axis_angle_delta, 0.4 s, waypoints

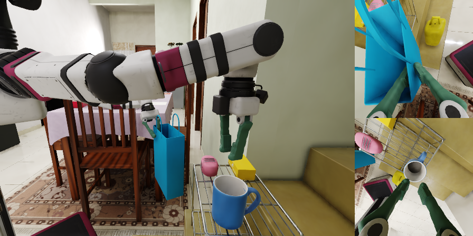R 369 -610 501, 0 0 -100, -49 -87 0, 22. L 488 -173 383, -12 -58 -81, -95 30 -8, 2. Camera 51 -762 663, 68 69 -26, 71 -70 1

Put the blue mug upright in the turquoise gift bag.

right position: -0.1 -0.1 -3.5
left position: 0.0 0.1 -3.5; rotation: -0.95 -0.29 -0.05 0.2; gripper: 0.0
